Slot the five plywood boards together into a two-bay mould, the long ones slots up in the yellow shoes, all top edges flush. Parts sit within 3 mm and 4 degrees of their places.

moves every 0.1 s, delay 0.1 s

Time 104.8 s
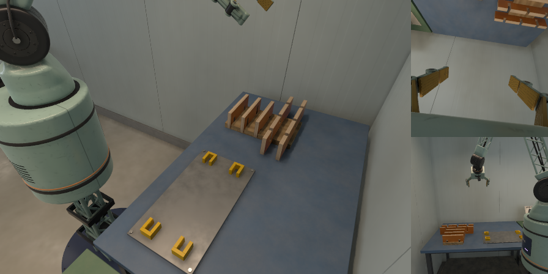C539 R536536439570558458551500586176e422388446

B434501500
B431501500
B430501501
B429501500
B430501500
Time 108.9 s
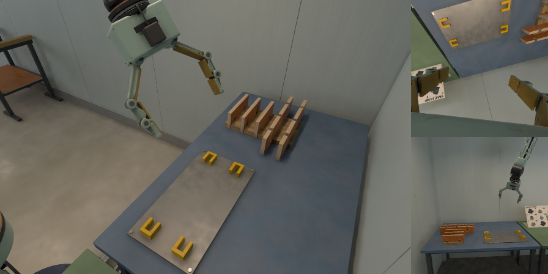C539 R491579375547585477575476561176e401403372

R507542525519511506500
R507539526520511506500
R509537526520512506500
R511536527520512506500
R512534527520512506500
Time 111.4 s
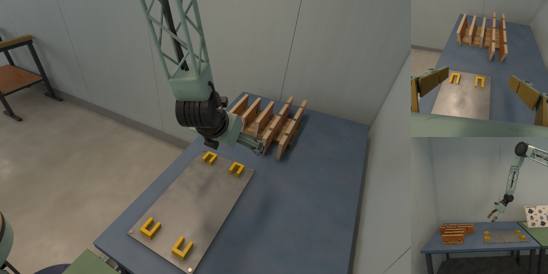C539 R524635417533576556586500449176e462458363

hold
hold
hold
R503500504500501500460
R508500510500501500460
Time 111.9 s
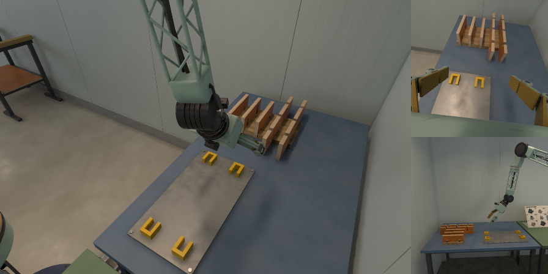C539 R524635417533576556586500449176e462458363

R516499519500500500460
R524498528
R533497537501500499460
R539497544502501498460
R542496548502501497460
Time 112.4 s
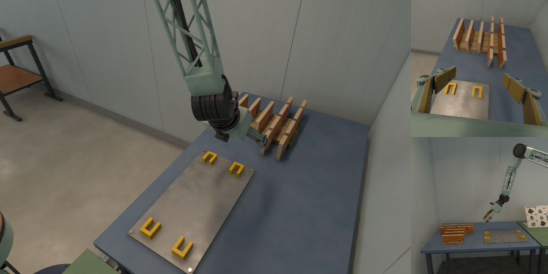C539 R534635428533575557586501449137e463462370

R543496549502501497460
R543495550503501497460
R544496550503501497460
R544496550503501496460
R543496550503501496460
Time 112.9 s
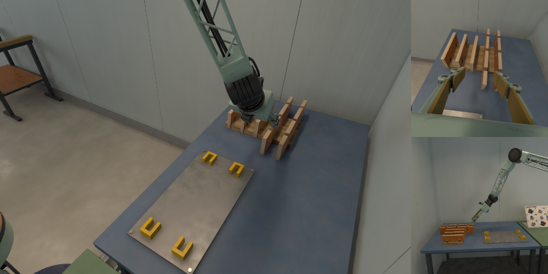C539 R556633453534573559586501449083e465473383

R544496550503502497500
R544499550503502497500
R540511548
R535525543
R526539533
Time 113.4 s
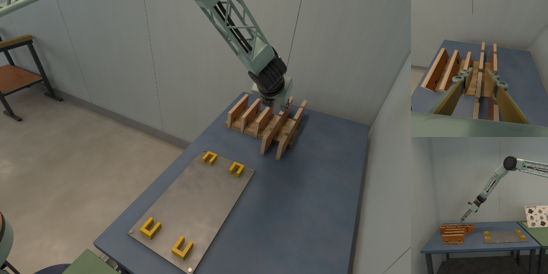C539 R577634478535572560586501449043e468492395

R517546522
R510546514
R507542511
R505535507
R503529504
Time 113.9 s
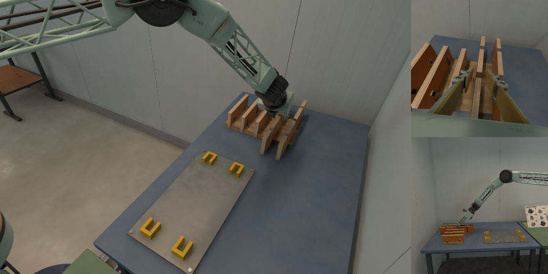C539 R585656489536571561586501448043e472519402

R502519501
R501509501
hold
hold
hold
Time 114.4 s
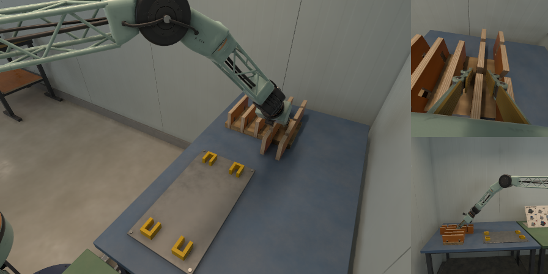C539 R586664490537570561585500448043e473527402

R500500500500500500466
hold
hold
hold
hold
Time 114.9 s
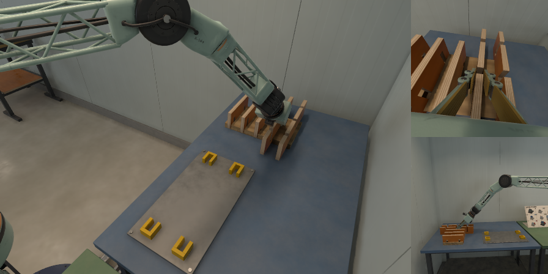C539 R586664490537570561585500448018e473527402

hold
R500498499
R500492499
R500481499
R499467498
R495457493
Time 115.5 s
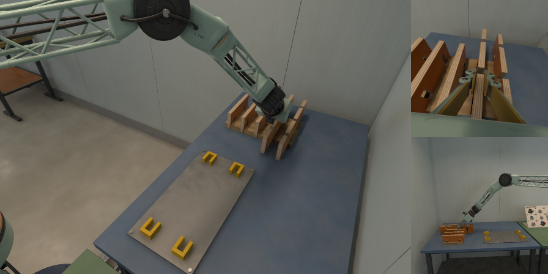C539 R586660490538569561585500448018e473524402

R490451484
R486453479
R486460478
R489471483
R493482489
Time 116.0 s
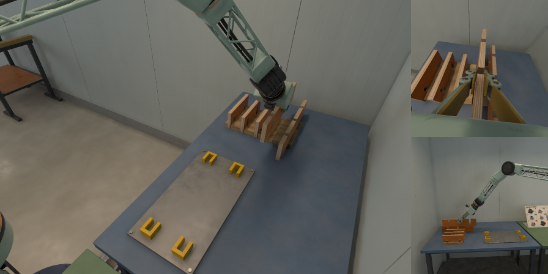C539 R581638481539569561585499447018e470499398

R496489494
hold
hold
hold
hold
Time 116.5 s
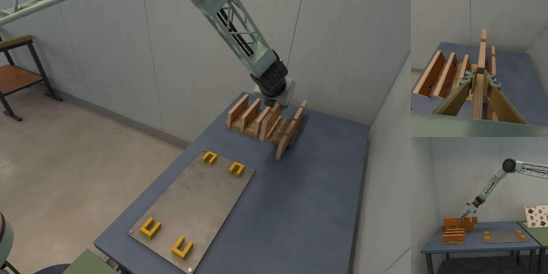C539 R579635479537570561585500448018e469494395

R496498496
R490498492
R481498484
R472498477
R461499468500499502500
R454498463500499503500
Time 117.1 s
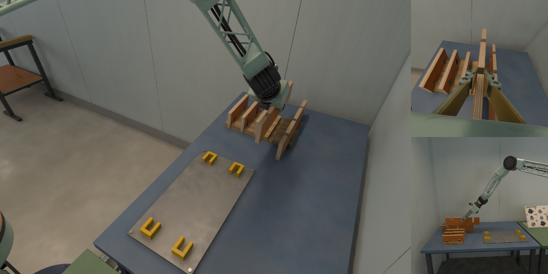C539 R572634473539569561585499447018e467487393

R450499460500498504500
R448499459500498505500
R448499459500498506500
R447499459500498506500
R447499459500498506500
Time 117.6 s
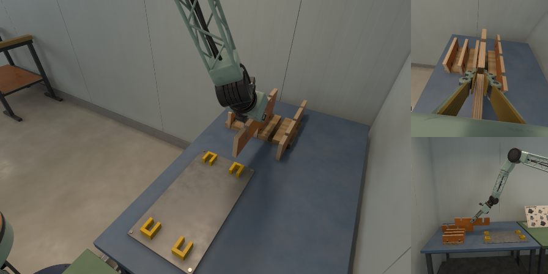C539 R548634453538569562584502446018e464471383

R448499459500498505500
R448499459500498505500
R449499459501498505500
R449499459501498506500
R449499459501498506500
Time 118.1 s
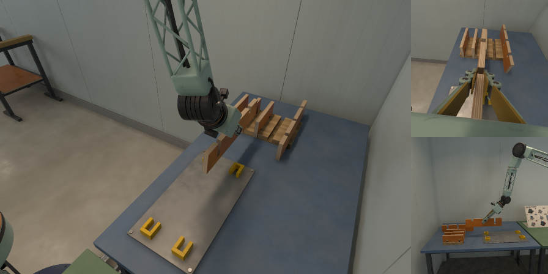C539 R522633431534570562584507447018e461460370

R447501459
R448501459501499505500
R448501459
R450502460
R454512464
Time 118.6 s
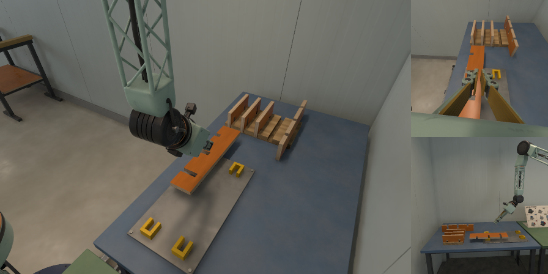C539 R497632409531571563584511446008e461454355

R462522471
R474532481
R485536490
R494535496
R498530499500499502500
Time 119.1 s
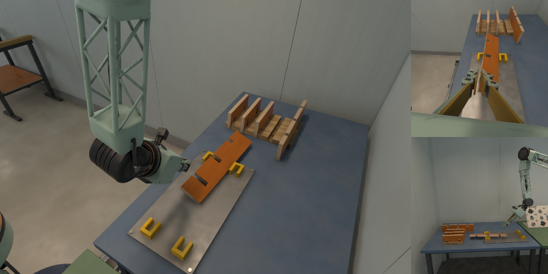C539 R480643396530571564584512447008e469466343

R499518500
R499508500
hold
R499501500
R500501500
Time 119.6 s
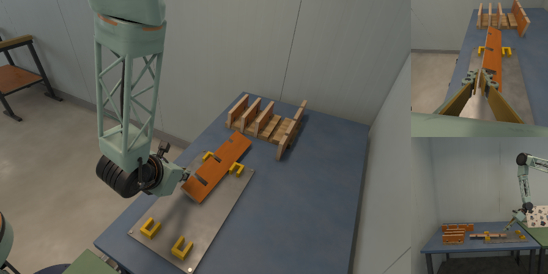C539 R479652396528571564584514448008e473475342

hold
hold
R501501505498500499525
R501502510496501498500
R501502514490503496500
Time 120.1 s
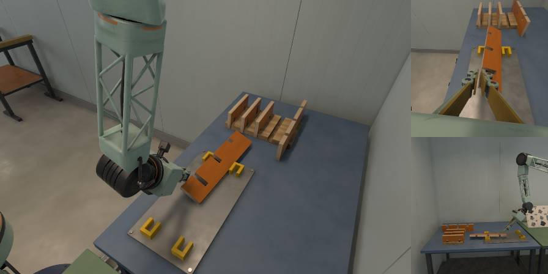C539 R480652396528572564584513448008e473475343

R501502514485505493500
R500502515482506490500
R500503513481506489500
R501503511480506488500
R501502511480505487500
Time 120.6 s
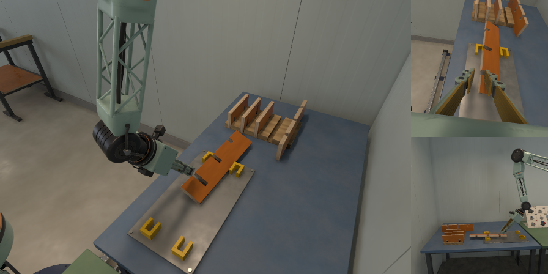C539 R480653403541580545581491442033e467470370

R500502511481505486500
R501502511481505485500
R501502512480504483500
R501503513480503481500
R501502513480503479500
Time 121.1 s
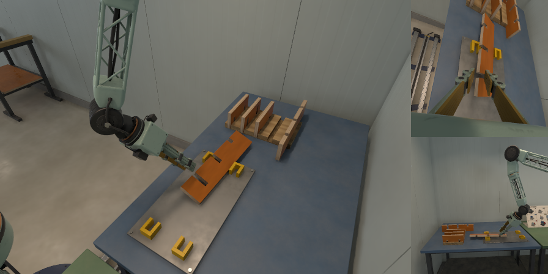C539 R481654409561577519572456446033e455474407

R500502513480502477500
R500502514480501475500
R500502514482500474500
R501502515483499474500
R503506518487499479500
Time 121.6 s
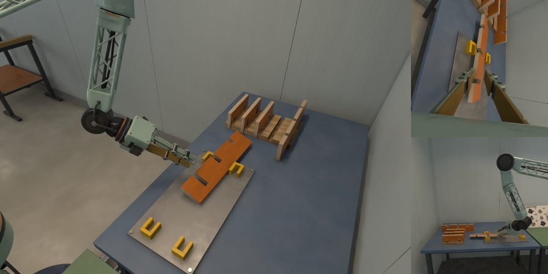C539 R482655416584554499550421466033e440499444

R507511522491499484500
R512517518496500490500
R514520510
R512515504
R506508501
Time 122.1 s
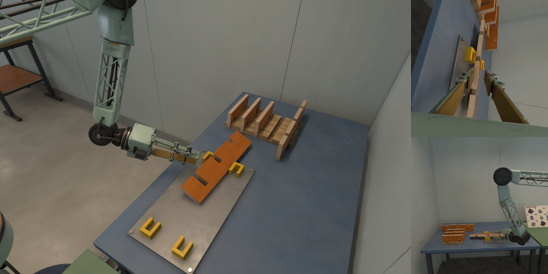C539 R486661424594533494531408478033e432522458

R502503500
hold
hold
hold
R504501499
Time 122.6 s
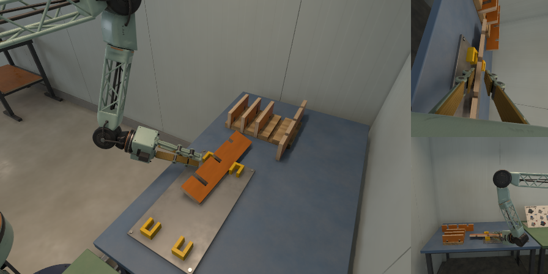C539 R488664424594533495531408478033e433524457

R508503499
R513505498
R515506499
R517506499
R516506499
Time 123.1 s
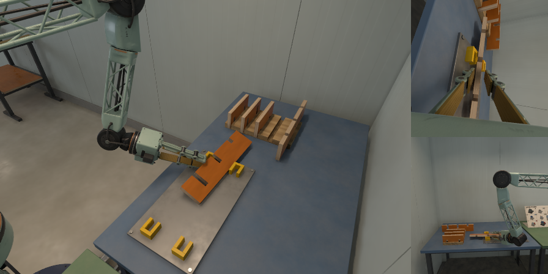C539 R493665424594533495531407478033e437525454

R513504499
R508503500
R503501500
hold
hold
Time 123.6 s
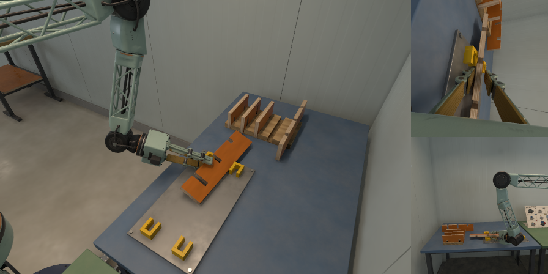C539 R498667424594533495531407478033e441526450

R500500500500500500476
hold
hold
hold
hold
hold
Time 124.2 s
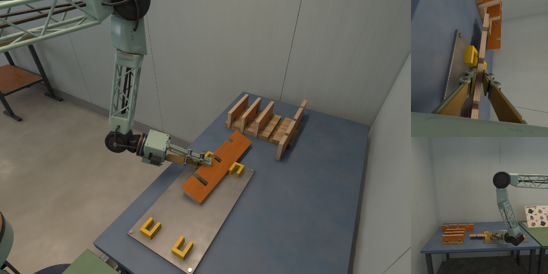C539 R498667424594533495531407478018e441526450

R500500500500500500500
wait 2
R500498499501500502500
R500496499503500504500
R499493498505499507500
R499490498507499509500
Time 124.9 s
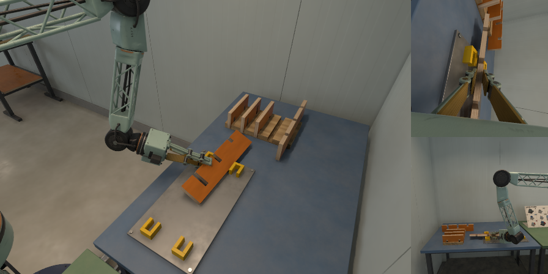C539 R498667423593537496535409477018e441523449

R500488498509499512500
R500486497510499514500
R500486495511499516500
R501487495511498516500
R503489495511498516500
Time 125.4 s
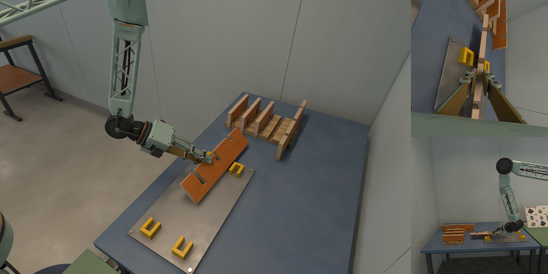C539 R498661422582557504554424463018e447500436

R504490495511498516500
R504490494511498516500
R505491494511498516500
R506492494511498517500
R507493493511497517500
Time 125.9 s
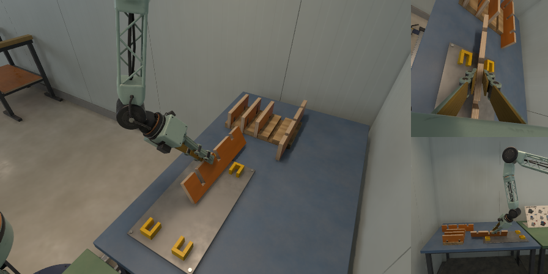C539 R500657419564575517572449453018e454478412

R507494493512497517500
R508494492512497516500
R508495492511498515500
R508497493510498513500
R508498493508498511500
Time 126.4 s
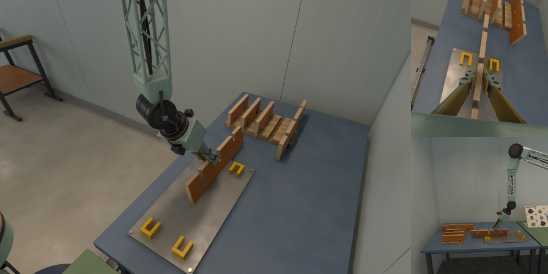C539 R503655416541585532583480448018e459465387

R508499494507499510500
R506498496506499508500
R505499497505499506500
R504500498504500503500
R503501498503500502500
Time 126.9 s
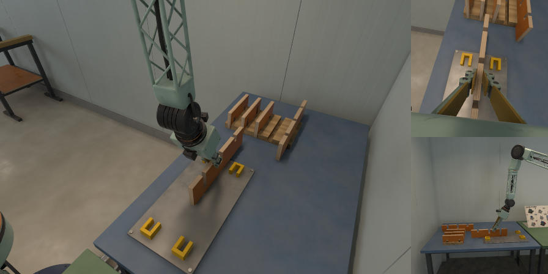C539 R506655413526587541586498449018e463465374

R501502499
R500502500500500500500
hold
hold
R500502500
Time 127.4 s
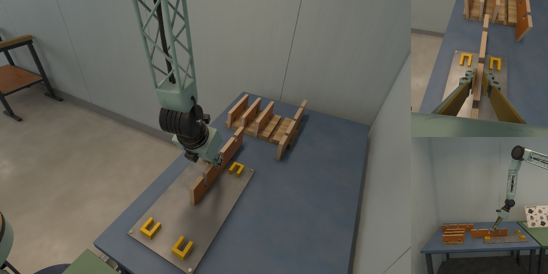C539 R507655413526587543586500449017e464466372

hold
hold
R500503500500500500525
hold
hold
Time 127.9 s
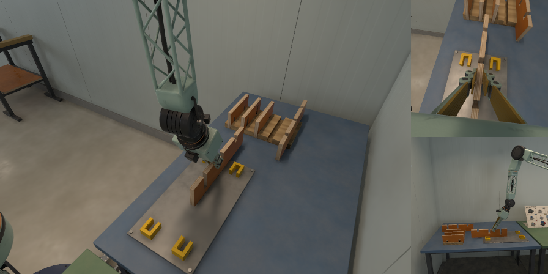C539 R507655413526587543586500448022e464466372

hold
hold
hold
R501502502501500499500
R503504506503500498500
R506508510507500496500
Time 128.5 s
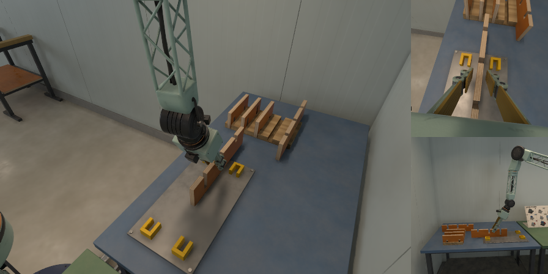C539 R507656413526586543586500449043e465467372

R509511515511500493500
R511513518513500492500
R512514518513501492500
R510510514511501493500
R506505507508500495500
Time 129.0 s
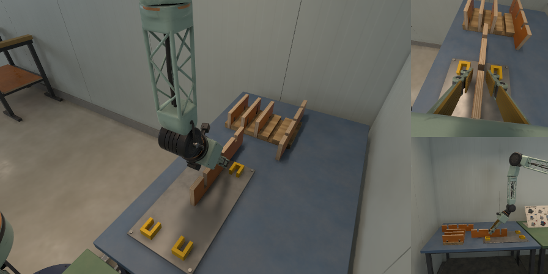C539 R511662421534576556586500448043e472480371

R502501503
hold
R500501501501500499500
hold
hold
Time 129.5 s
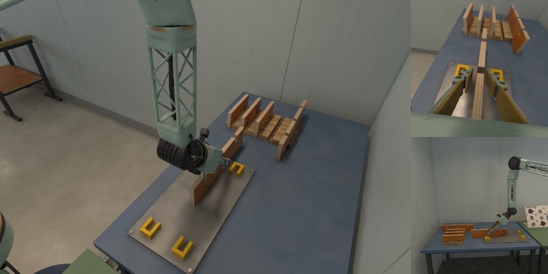C539 R513663423537570561586500448043e474486370

hold
R500500500500500500466
hold
hold
hold
hold
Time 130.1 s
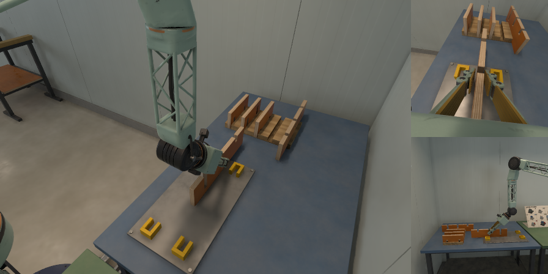C539 R513663423537570561586499448021e474486370

hold
R500499500
R500493500
R500485500
R500472500
R500464500
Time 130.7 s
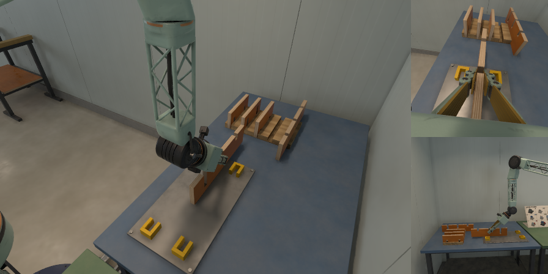C539 R513660423537570561585499448018e473484370

R500468500
R500478500
R501490500
hold
hold
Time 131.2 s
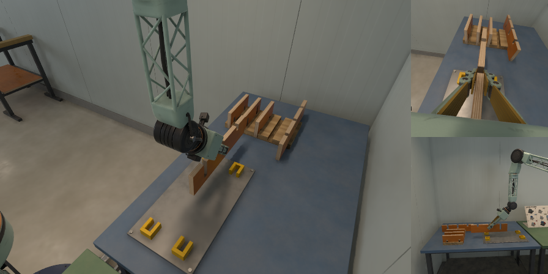C539 R513648423537570561586499448018e468471369

hold
hold
R495499496
R490499492
R481498485501500501500
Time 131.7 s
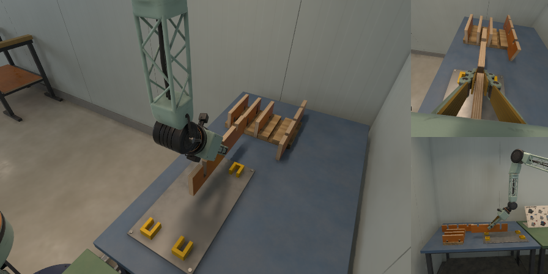C539 R512648422537570561586499448018e468472368

R473498478501500504500
R466498472502500506500
R462499469502499507500
R462499468502499507500
R462499468502499507500
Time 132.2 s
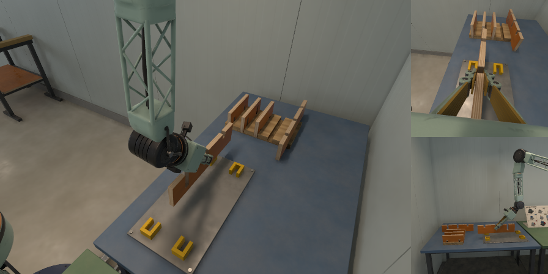C539 R496648409533571562585506448018e469470359

R464498470502499506500
R469500475502499504500
R477508482501499503500
R484514488
R492513493
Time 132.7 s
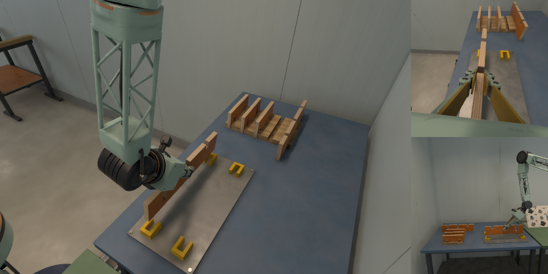C539 R481649397528571564584513448018e471471344

R497506497
R499501499
hold
hold
hold
R500503500
